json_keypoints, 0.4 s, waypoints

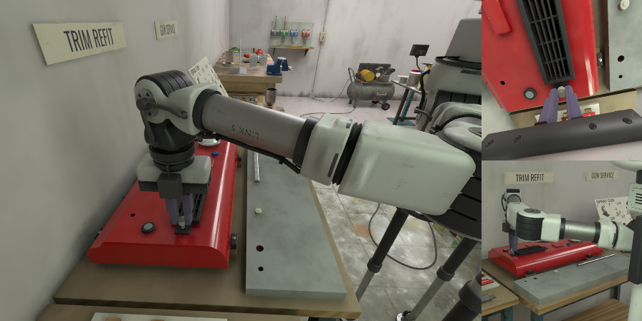R 772 191 955, 0 1 -100, -100 -5 0, 15. Base. Camera 643 512 1275, 6 -86 -51, -100 -8 3
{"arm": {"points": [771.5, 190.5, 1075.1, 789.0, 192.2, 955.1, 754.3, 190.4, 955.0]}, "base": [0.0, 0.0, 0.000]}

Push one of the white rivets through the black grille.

{"arm": {"points": [771.6, 190.6, 1066.5, 781.8, 191.9, 946.5, 761.9, 190.9, 946.5]}, "base": [0.1, 0.0, 0.000]}
